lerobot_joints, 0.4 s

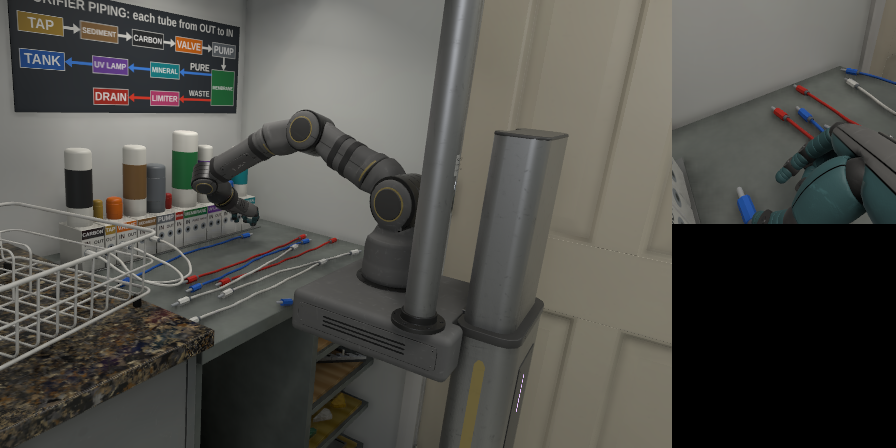R joints 8 60 15 65 116 -79 11, 590 -157 60, 50 -51 -70, -81 -57 -16, 18, tips 12 18 105, 12 61 106, 5 37 63. Torso joints 580. Base. Camera -332 924 447, 49 -84 -26, -85 -52 9
{"j1.pos": 8.1, "j2.pos": 60.4, "j3.pos": 15.3, "j4.pos": 64.5, "j5.pos": 116.4, "j6.pos": -79.1, "j7.pos": 11.4, "grip.pos": 22, "thumb_x.pos": 12.3, "thumb_y.pos": 18.2, "thumb_z.pos": 104.7, "index_x.pos": 12.3, "index_y.pos": 60.7, "index_z.pos": 105.7, "middle_x.pos": 5.2, "middle_y.pos": 36.8, "middle_z.pos": 62.6, "t1.pos": 579.6, "forward.pos": 0.0, "left.pos": 0.0, "turn_left.pos": 0.0}

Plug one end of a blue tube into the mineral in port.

{"j1.pos": 8.8, "j2.pos": 70.7, "j3.pos": 14.1, "j4.pos": 53.1, "j5.pos": 114.8, "j6.pos": -77.0, "j7.pos": 8.7, "grip.pos": 24, "thumb_x.pos": 12.5, "thumb_y.pos": 18.1, "thumb_z.pos": 105.0, "index_x.pos": 12.0, "index_y.pos": 61.5, "index_z.pos": 105.7, "middle_x.pos": 5.1, "middle_y.pos": 36.1, "middle_z.pos": 61.7, "t1.pos": 579.7, "forward.pos": 0.0, "left.pos": 0.0, "turn_left.pos": 0.0}
